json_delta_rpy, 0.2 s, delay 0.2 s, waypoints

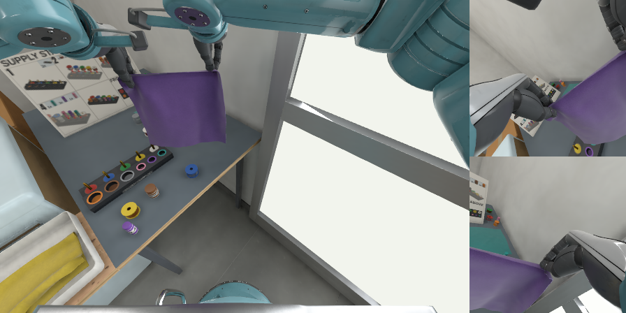R 576 60 332, 28 9 -96, 95 -16 26, 0, tips 11 50 121, 18 47 123, 3 54 125. L 524 232 329, 28 7 -96, -91 -29 -29, 0, tips 14 -38 125, 20 -50 126, 5 -48 126. Base. Head 0 50. Camera 145 0 518, 64 0 -77, 0 -100 0

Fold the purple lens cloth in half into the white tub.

{"right": {"position": {"x": -0.9, "y": -0.7, "z": 1.4}, "rotation": {"roll": -0.1, "pitch": -0.2, "yaw": 0.2}, "thumb": {"thumb_x": 6.5, "thumb_y": 15.1, "thumb_z": -7.2}, "index": {"index_x": 1.5, "index_y": -9.1, "index_z": -5.8}, "middle": {"middle_x": 1.7, "middle_y": -8.7, "middle_z": -4.3}}, "left": {"position": {"x": -2.6, "y": -0.8, "z": 3.6}, "rotation": {"roll": 0.8, "pitch": 0.2, "yaw": 0.1}, "thumb": {"thumb_x": 2.9, "thumb_y": -19.5, "thumb_z": -6.9}, "index": {"index_x": -0.9, "index_y": 13.3, "index_z": -4.9}, "middle": {"middle_x": 0.3, "middle_y": 5.0, "middle_z": -2.6}}, "base": {"forward": -0.2, "left": 0.2, "turn_left": 0.0}, "head": {"pan": -0.1, "tilt": 0.0}}
